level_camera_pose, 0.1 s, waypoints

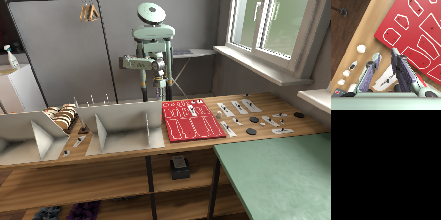R -60 584 1217, 1 100 -1, 69 -1 -72, 28. Base. Camera 666, -2 49 87, 100 4 0
R485646554501600499569499428028 B500500500

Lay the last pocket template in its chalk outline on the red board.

R476646553500600500560500420028
